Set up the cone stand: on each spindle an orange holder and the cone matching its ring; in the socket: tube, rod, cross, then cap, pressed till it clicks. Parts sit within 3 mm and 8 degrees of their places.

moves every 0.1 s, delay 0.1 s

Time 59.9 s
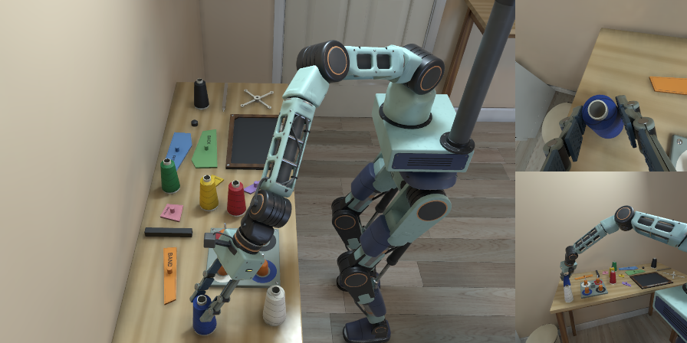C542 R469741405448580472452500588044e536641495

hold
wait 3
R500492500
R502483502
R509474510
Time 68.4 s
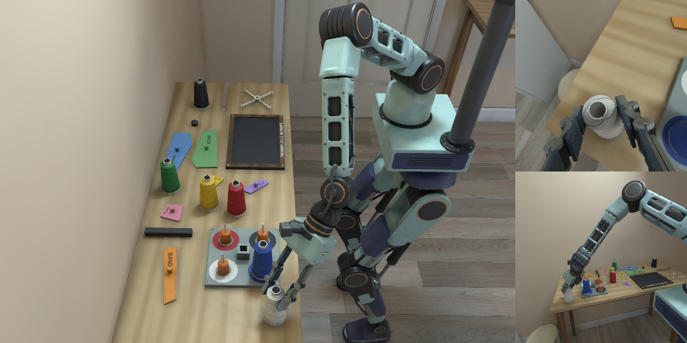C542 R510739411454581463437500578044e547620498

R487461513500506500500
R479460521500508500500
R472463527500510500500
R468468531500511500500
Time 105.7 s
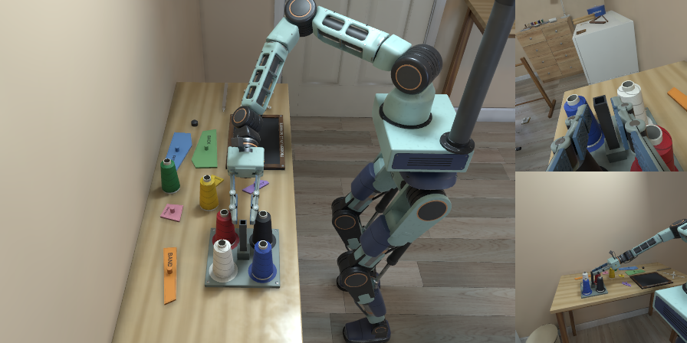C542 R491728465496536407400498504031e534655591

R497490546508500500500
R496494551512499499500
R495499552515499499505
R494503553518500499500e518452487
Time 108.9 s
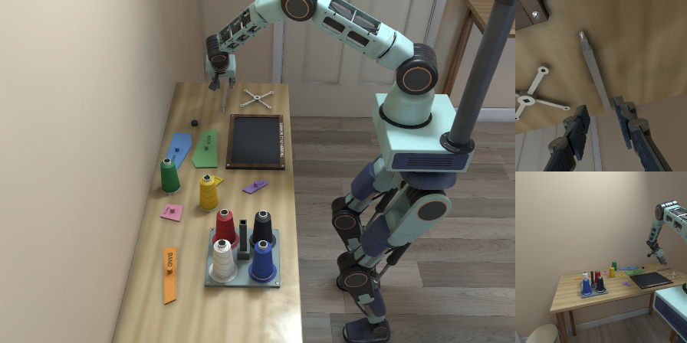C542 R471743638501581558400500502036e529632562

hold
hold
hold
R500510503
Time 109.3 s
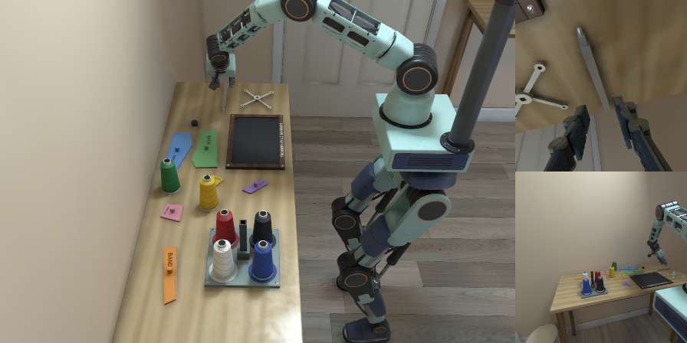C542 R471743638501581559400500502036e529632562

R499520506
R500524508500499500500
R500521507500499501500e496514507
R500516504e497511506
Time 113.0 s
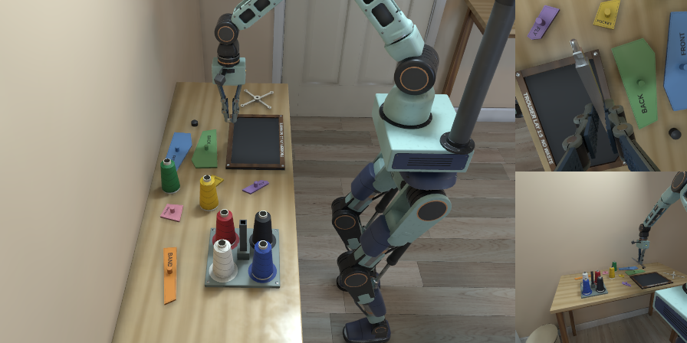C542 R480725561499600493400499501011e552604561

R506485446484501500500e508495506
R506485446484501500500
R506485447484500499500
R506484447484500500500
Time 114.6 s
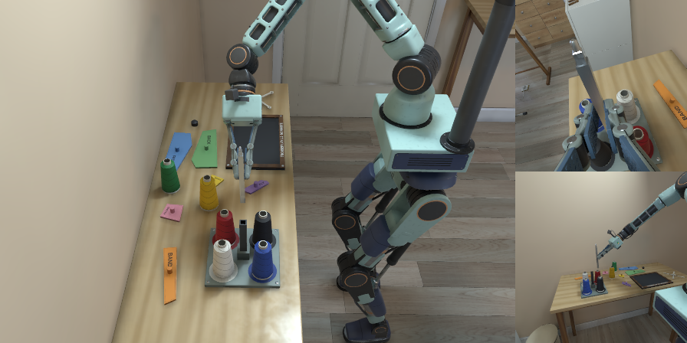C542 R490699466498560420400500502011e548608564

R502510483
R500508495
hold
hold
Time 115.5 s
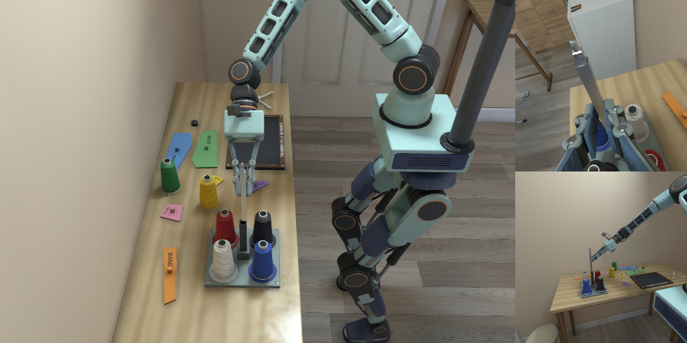C542 R491703459498559419400499502011e545611564

R500508500
R500509500
R500510500
R500511500e493509505
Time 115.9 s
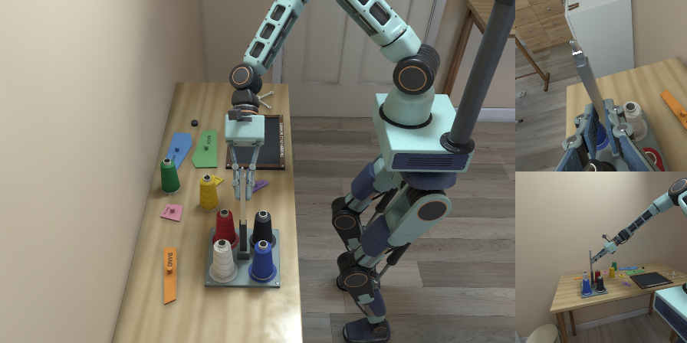C542 R490706459496558419400498503011e543613565

R501513500
R500513500
R500511500
R500508500
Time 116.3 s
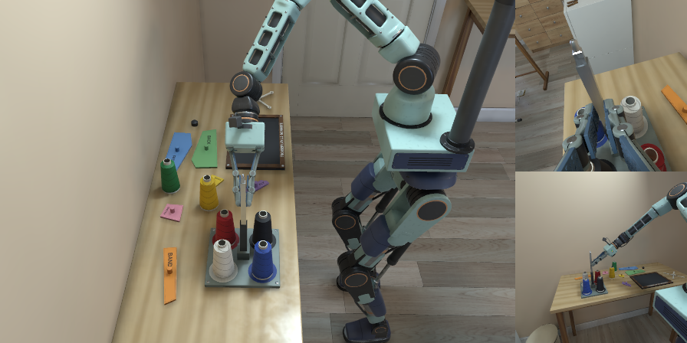C542 R490712459497558419400498503011e540617567

R500506501
R500504500
R500501500
hold
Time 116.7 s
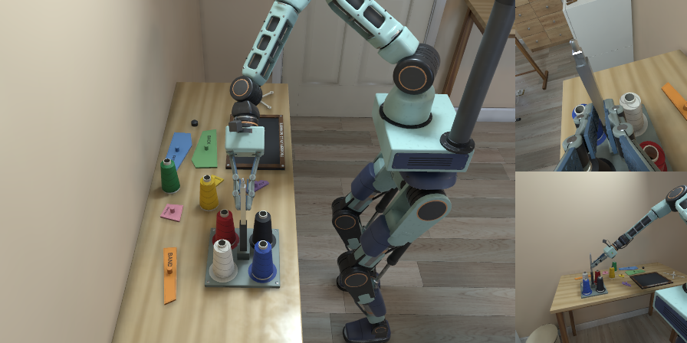C542 R490714459496558419400498503011e539619567

hold
R500501500500500500519
hold
hold
hold
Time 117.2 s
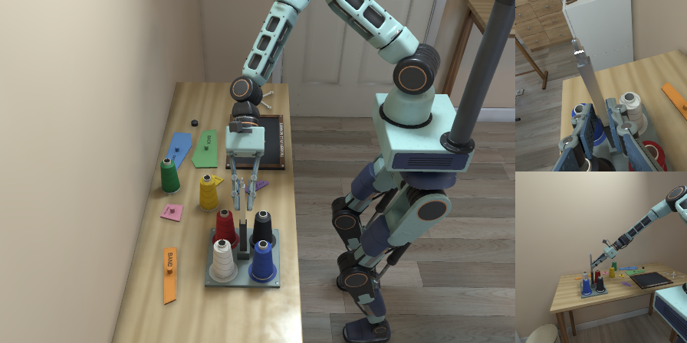C542 R490715459496558419400498503023e539619567

R500499501
R500493508
R501488518
R502488532501502500500
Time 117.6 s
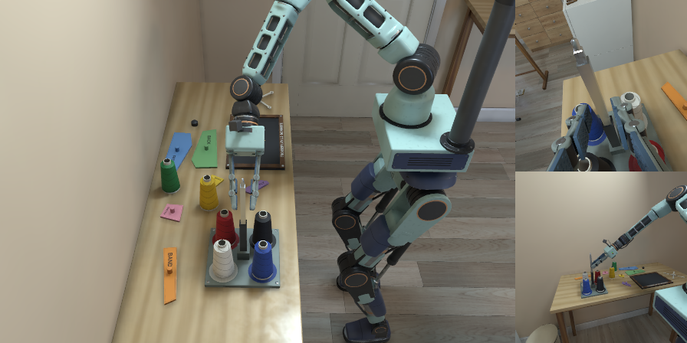C542 R490713462496558419400498503030e541617569

R503493544501504499500
R504499550501508498500
R504505552501512497515
R504508552502515497500
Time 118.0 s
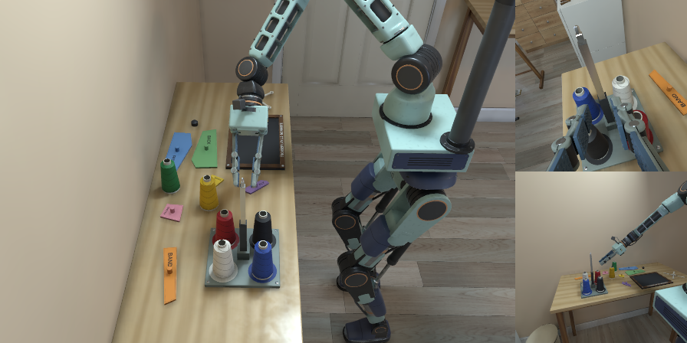C542 R492711481490560421401500513030e553611579

R503510552502516497500e530495528
R504511551502515497500e529497526
R503511552502516497500e529496523
R503511552503516497500e529495519
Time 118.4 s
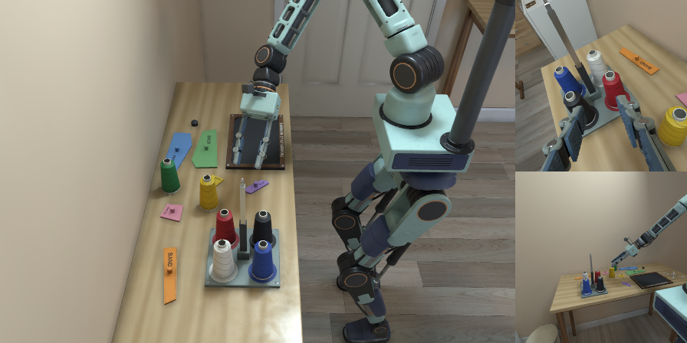C542 R494715504474563427407503536045e566609591

R504511552503516497500e528497516
R504511552502516497500
R504511552502516497500
R503511552503516497500
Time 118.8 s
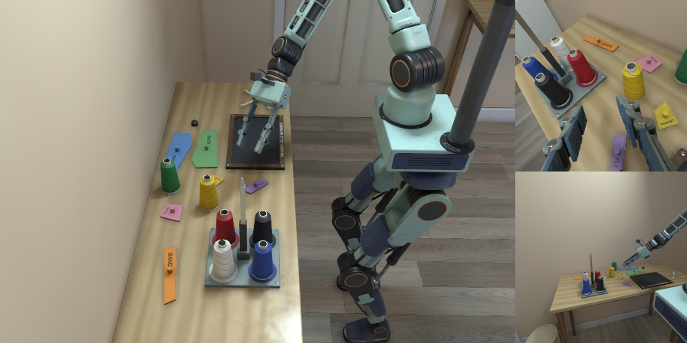C542 R496719524461566436417505556045e576609597

R503511551503516497500
R503511552502516497500
R504511552502516497500
R504511553503516497500
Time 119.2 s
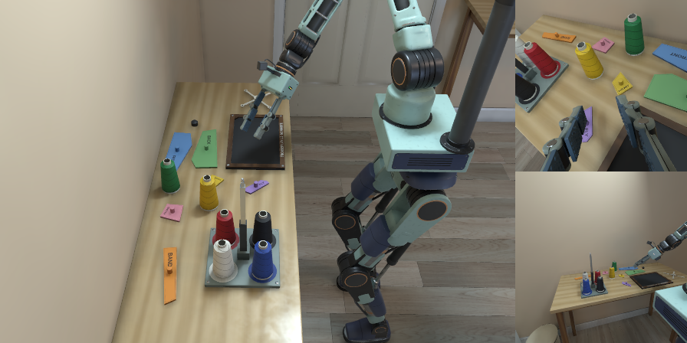C542 R498724547450569449433506574045e586608602

R504511552503516497500
R503511552503516497500
R503511553502517497500
R504511552502517497500
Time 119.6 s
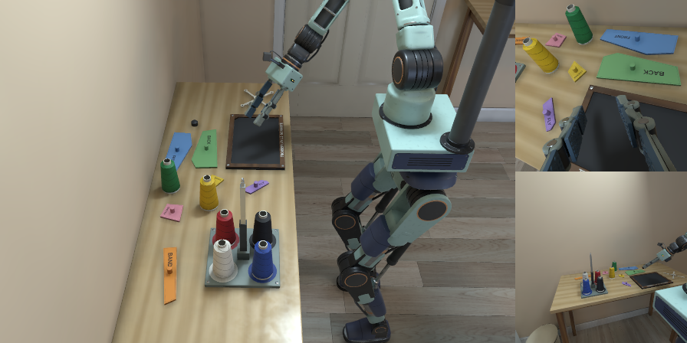C542 R500729570442573465453506588045e595609605

R504511553503517497500
R504511553503516497500
R504511553502516497500
R504511554503516497500
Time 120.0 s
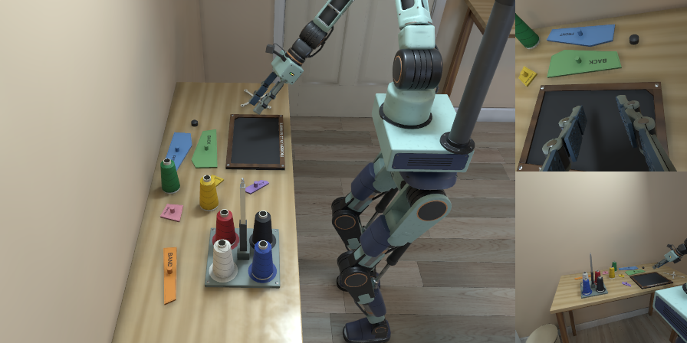C542 R502733593439577482477505597045e600612608

R504510552503516497500
R504510553502516497500
R504510552502514498500
R504510549502510498500
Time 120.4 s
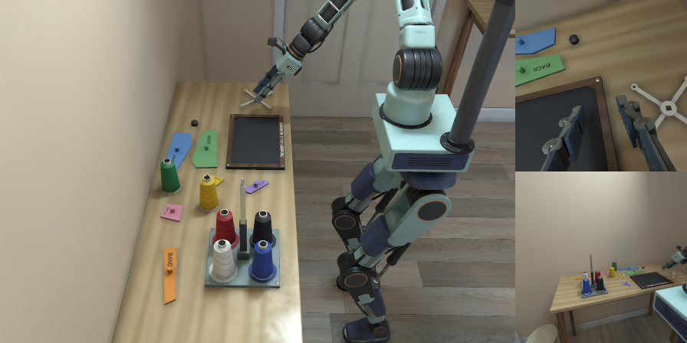C542 R504738617440580499501502600045e602615611

R504509544501506499500
R502506533501503499500
R502504522
R501502511
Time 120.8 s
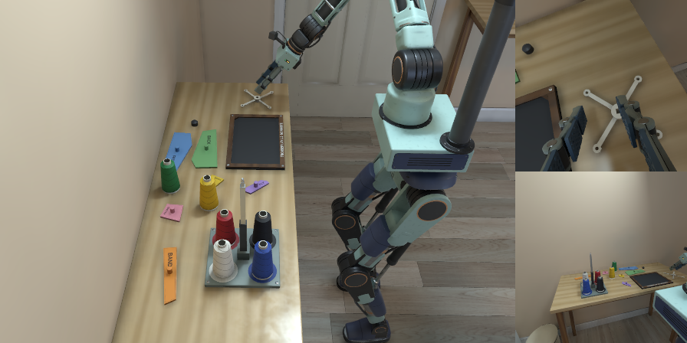C542 R506742635442581506511501599045e595615610

hold
hold
hold
hold
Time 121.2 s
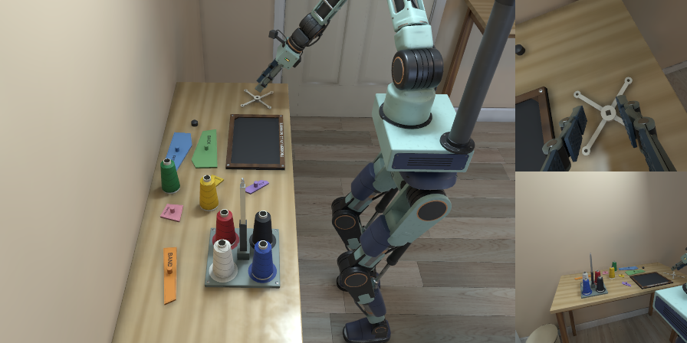C542 R506742638442581507512500599045e594615610

R498510502
R496521504501500500500
R496525504
R496521503501500500500
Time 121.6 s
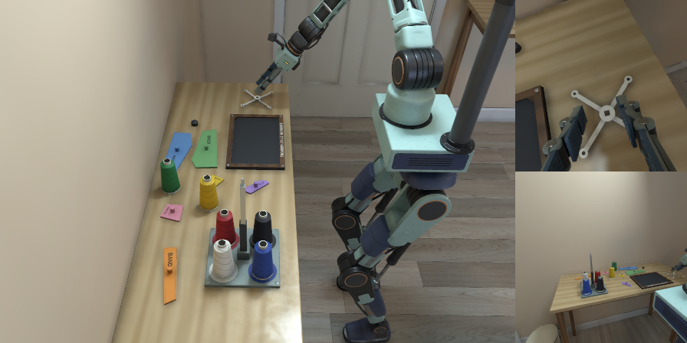C542 R505748639442581507511500599045e596623616

R496516501
R497512501501500500500
R498508501
R498507500
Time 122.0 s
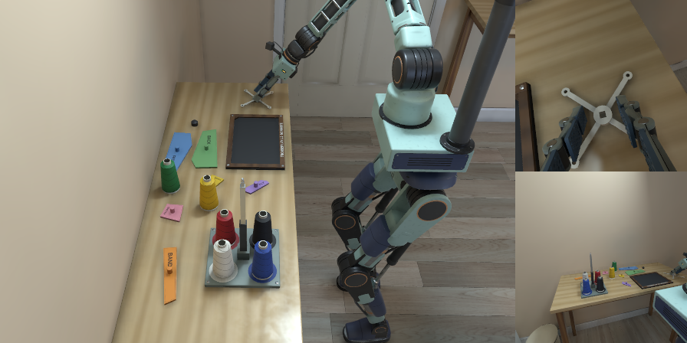C542 R504755640442581508511498599045e598631621

hold
hold
hold
R500500500500500500460
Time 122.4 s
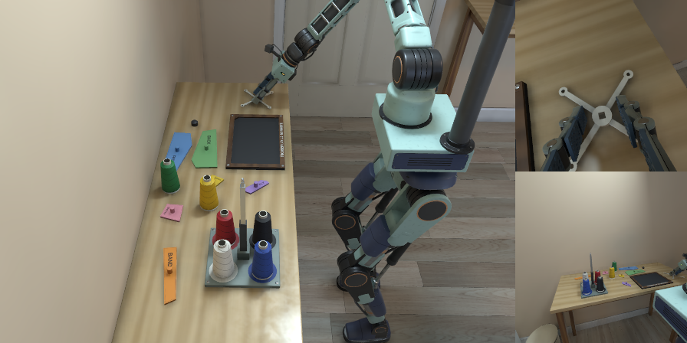C542 R503757640442581508511498599045e598632622

R500500500500500500460
R500501500500500500460
R500501500500500500461
R500500500
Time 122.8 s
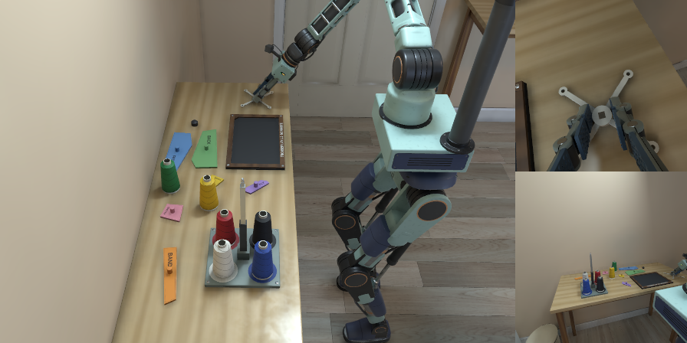C542 R503757640442581508511498599022e598632622

hold
hold
hold
R500492500
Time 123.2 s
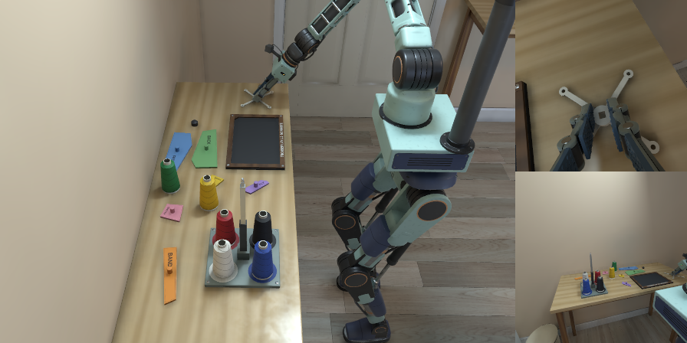C542 R503757640442581508511498599020e599632622

R500482499
R499471495
R496461489
R494458480
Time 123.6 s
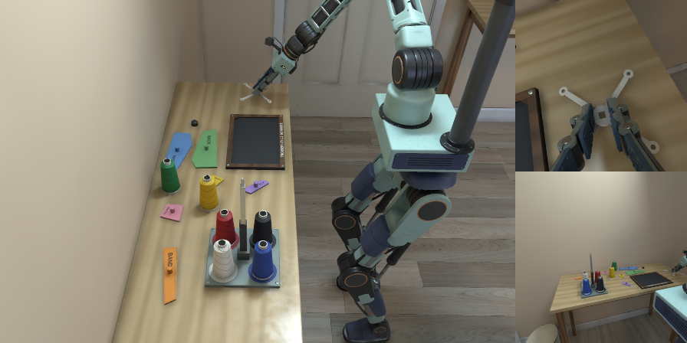C542 R503747638442581508511498599020e596624617

R492459471
R490464464499499500500
R488469459499498500500
R486475456
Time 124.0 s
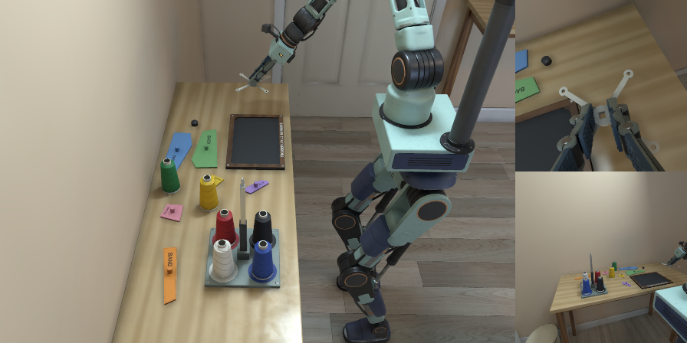C542 R498728622442581507511499599020e589603596

R486479453
R486482452500499500500
R486484452
R486485451
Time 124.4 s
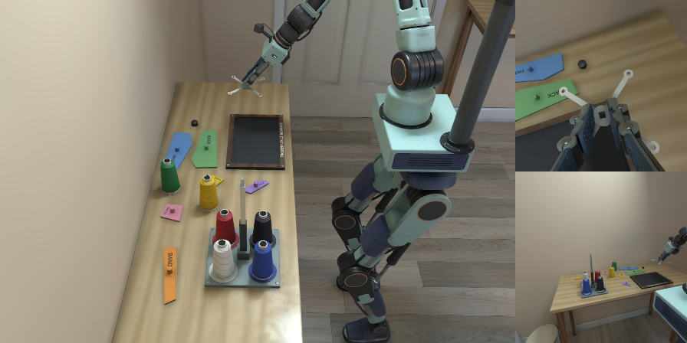C542 R493721604442581507510498600020e589598589

R488485450499499500500e494488476
R489485450499498500500
R490485449
R492485450500499500500
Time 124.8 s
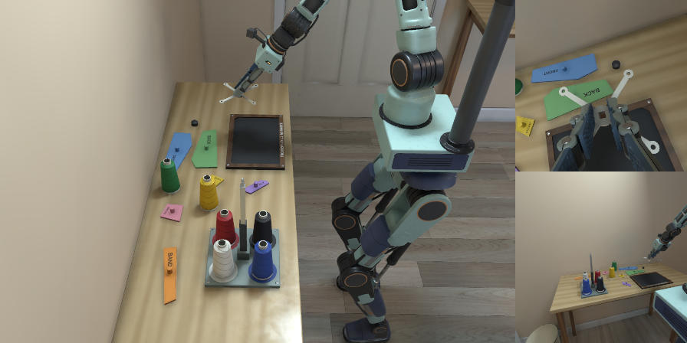C542 R487714582442581506508499600020e587593580

R493484449
R494484449500499500500
R494485449499498500500
R496485450
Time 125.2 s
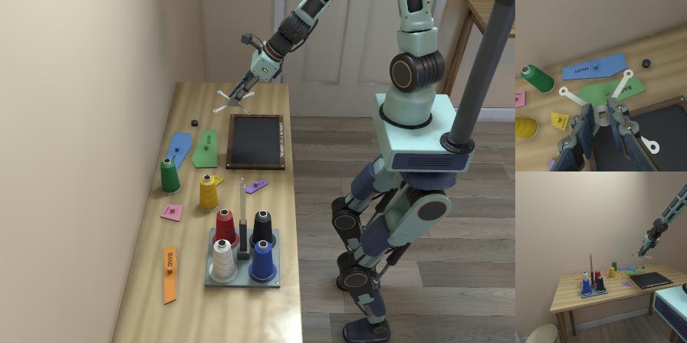C542 R484706557442581505507499600020e586587564

R497485450
R498485449500499500500e499497487
R499485449e498498489
R500485449e497499489
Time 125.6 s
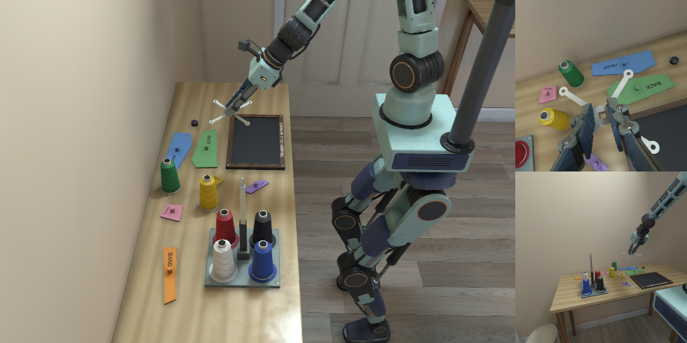C542 R483700538442581504506499600020e586586559

R501484449499499500500e495499490
R502484449499498500500e494500491
R503485450e491501492
R504485449e488503492
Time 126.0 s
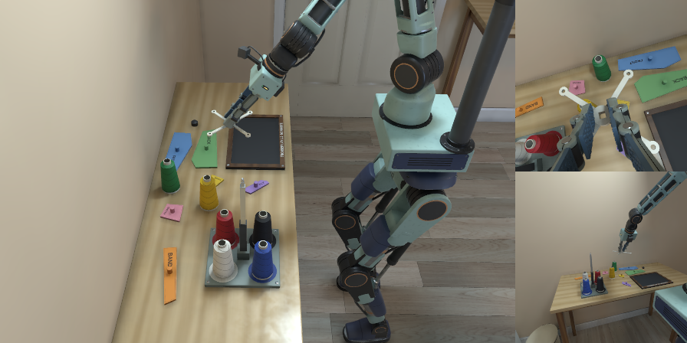C542 R483693515442581503505500600020e584586554

R504485449500499500500e485504491
R506485449e483505490
R507485449e482505489
R507485449499499501500e480506487
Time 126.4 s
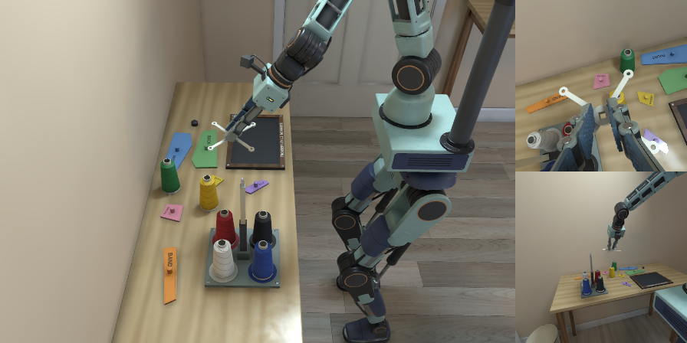C542 R485686493442581503504499600020e578587550

R507485449
R508485450500499500500
R509487450500499500500
R509491452
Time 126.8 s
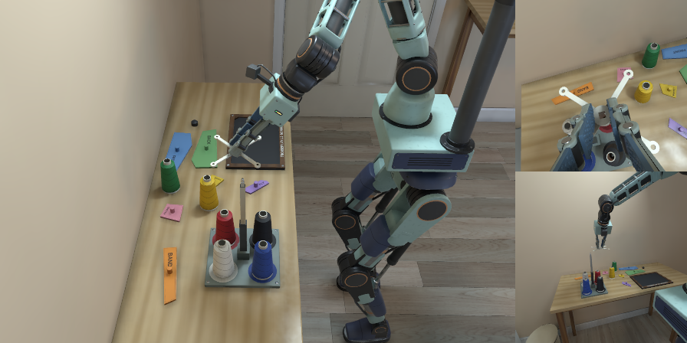C542 R489680471442581502503500600020e568590543

R508496456
R505505470
R503510485
R501508495
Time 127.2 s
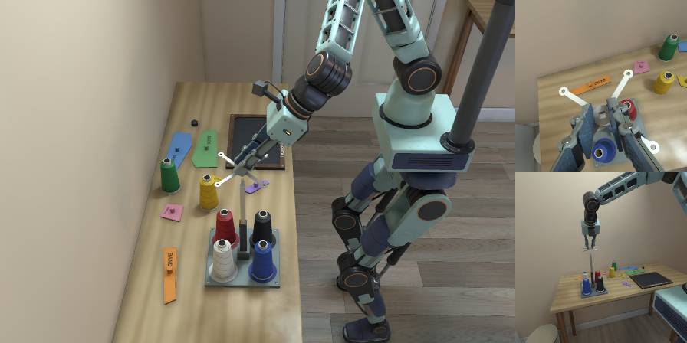C542 R492680455441581502503499600020e560595533

hold
hold
hold
R500502502
R501504504
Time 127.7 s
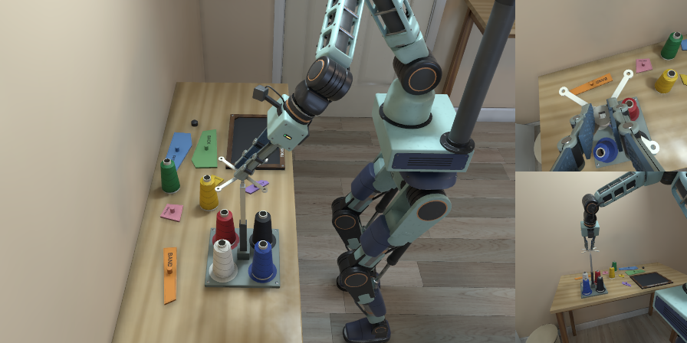C542 R492681454441581501502500600020e559596532

R501506503
R500507501
R500509500501500500500
R500510500e494505499
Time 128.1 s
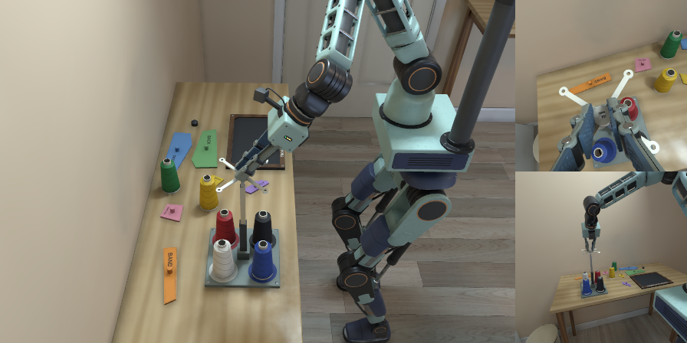C542 R492684455441581502502500600020e559596532

R500510500e494505499
R500511500e495503499
R501510500
R500507500
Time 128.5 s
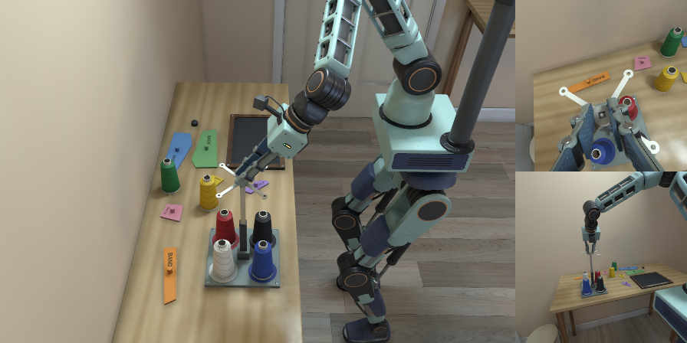C542 R492688455441581502502499600020e557598531

hold
hold
R500502500
hold
R500502500500500500522
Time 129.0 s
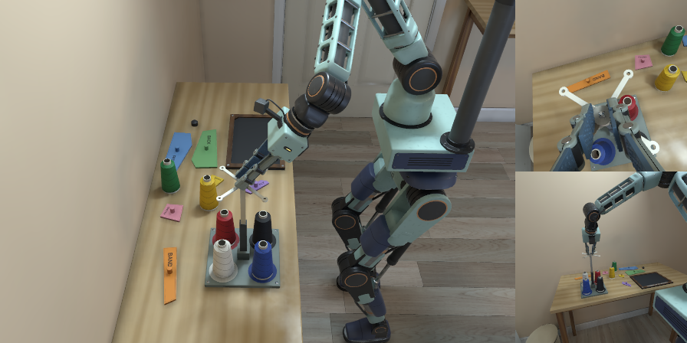C542 R492689455441580502502499600020e556598531

hold
hold
hold
hold
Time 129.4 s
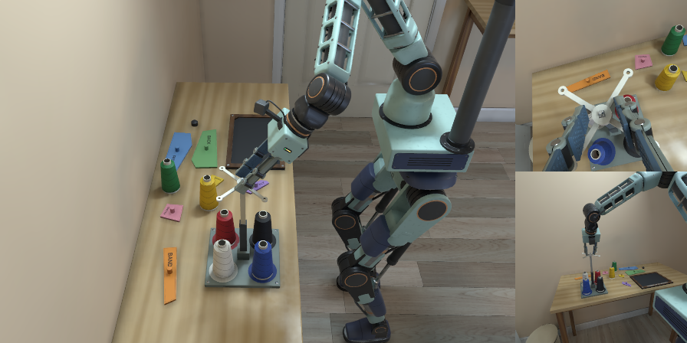C542 R492690455441580502502499600042e556598531

hold
R500498500
R501489501
R503478503
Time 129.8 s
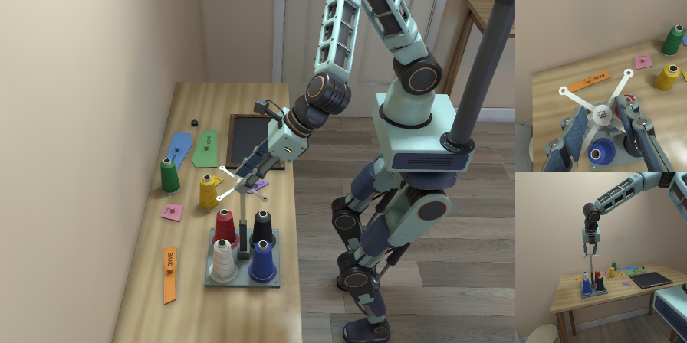C542 R492689455441580502502499600042e556598531

R502470512
R499469523
R494481537500501499500
R489496547500502499500e523488526
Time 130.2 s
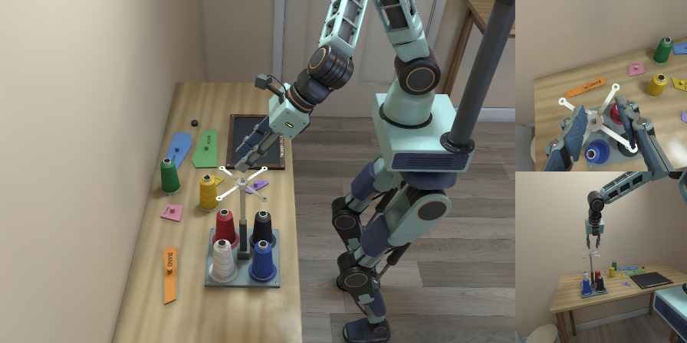C542 R492677465441581502503499600042e567591539

R486508551500502499500e519492524
R485515550500502499500
R486520549500502499500
R485523548500502499500
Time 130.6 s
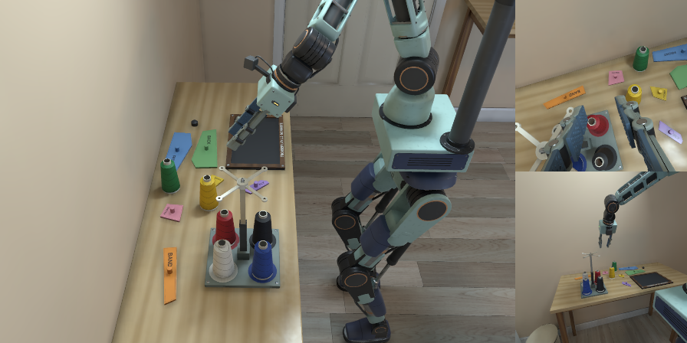C542 R486683487442582503506500600042e574588548

R485524547500502499500
R485525548500502499500
R485525548500502500500e495504517
R485524547500502500500
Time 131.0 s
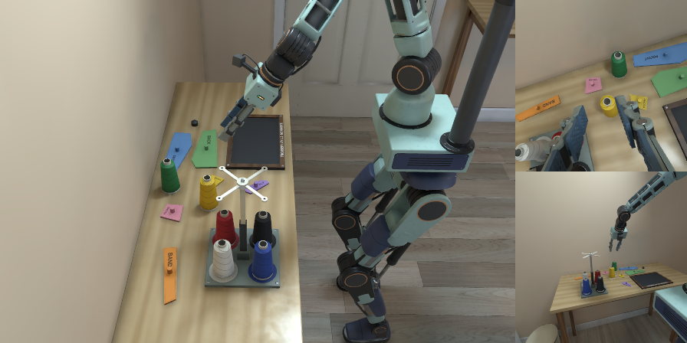C542 R479693508443582505508500600042e574589555

R485526547500502499500
R485525546500502499500
R485525547500502499500
R485524547500502499500
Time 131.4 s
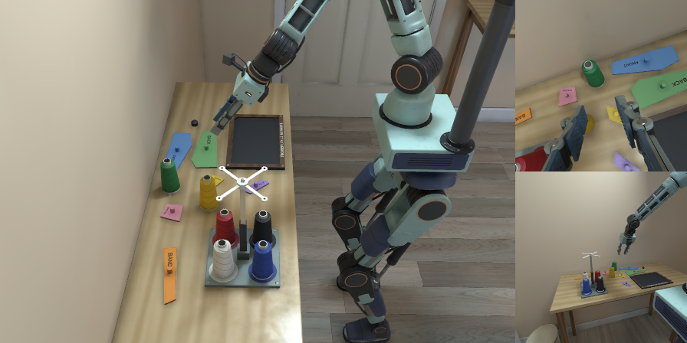C542 R474703526444583506511500599042e571592561

R485524547500502500500e487514523
R485524546500502500500
R485525547500503500500
R484525547
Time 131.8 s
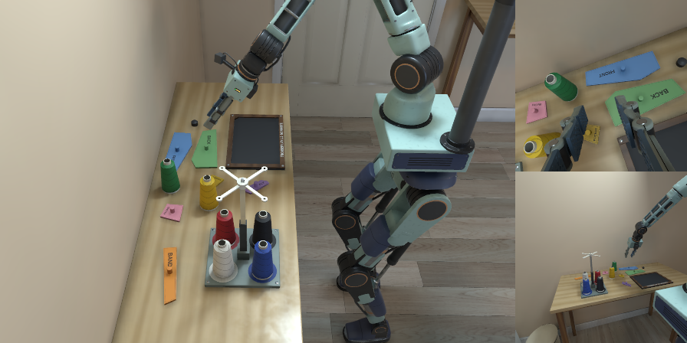C542 R467714547445583507514501599042e565598571

R484524546500502499500
R485524547500502499500e490522526
R485524547500502500500e491524526
R485524548501502500500e491524524
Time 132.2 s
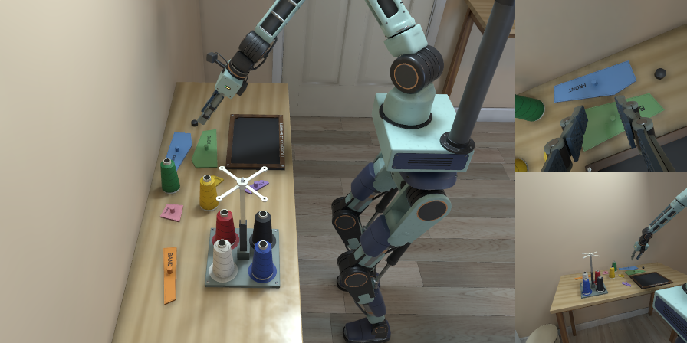C542 R460725567447584508516501599042e560606581

R484524547500502500500
R484524546500502500500
R486523545
R487520540500501500500
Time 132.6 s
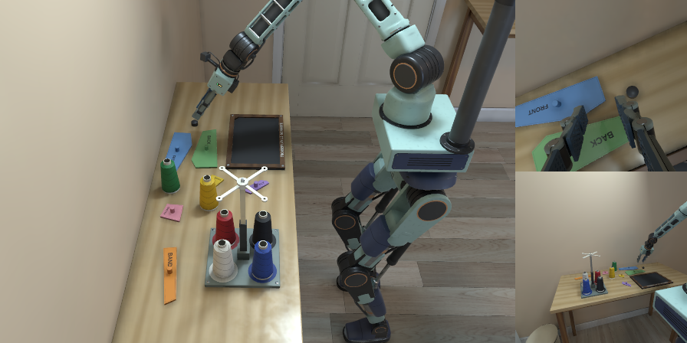C542 R453737590448585510519500598042e555621594

R490515531
R493510521
R496504510
hold
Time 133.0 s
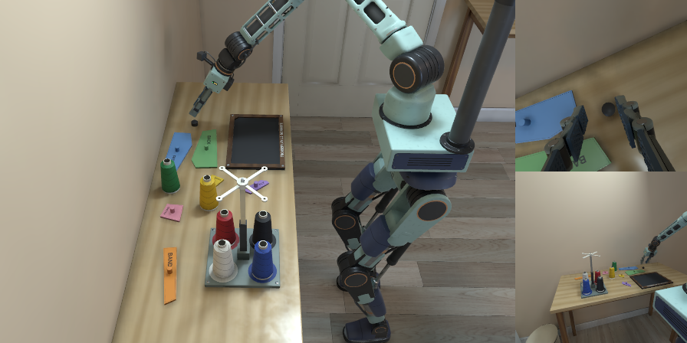C542 R450742600448585510519501598042e555628600

hold
hold
hold
R499511501
